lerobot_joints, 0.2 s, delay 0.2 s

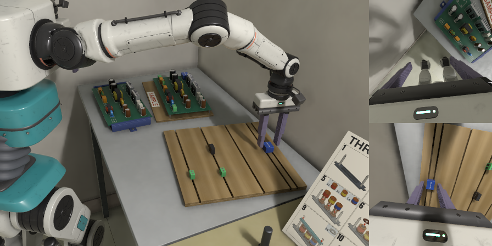R joints -17 108 -33 63 -46 59 111, 273 -731 45, 0 0 -100, -43 90 0, 44. L joints 148 -1 -135 112 -30 47 -118, 345 22 176, 0 0 -100, 0 -100 0, 128. Torso joints 348. Base. Camera -607 -643 643, 82 17 -54, 23 -97 3
{"right_j1.pos": -16.6, "right_j2.pos": 107.5, "right_j3.pos": -32.6, "right_j4.pos": 62.5, "right_j5.pos": -46.0, "right_j6.pos": 58.7, "right_j7.pos": 111.3, "right_grip.pos": 35, "left_j1.pos": 147.9, "left_j2.pos": -1.5, "left_j3.pos": -135.3, "left_j4.pos": 112.2, "left_j5.pos": -29.7, "left_j6.pos": 47.0, "left_j7.pos": -118.5, "left_grip.pos": 100, "t1.pos": 348.4, "forward.pos": 0.0, "left.pos": 0.0, "turn_left.pos": 0.0}

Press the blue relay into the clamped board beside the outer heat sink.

{"right_j1.pos": -18.6, "right_j2.pos": 106.0, "right_j3.pos": -30.4, "right_j4.pos": 61.8, "right_j5.pos": -47.2, "right_j6.pos": 58.2, "right_j7.pos": 111.6, "right_grip.pos": 35, "left_j1.pos": 147.9, "left_j2.pos": -1.5, "left_j3.pos": -135.3, "left_j4.pos": 112.2, "left_j5.pos": -29.7, "left_j6.pos": 47.1, "left_j7.pos": -118.5, "left_grip.pos": 100, "t1.pos": 348.4, "forward.pos": 0.0, "left.pos": 0.0, "turn_left.pos": 0.0}
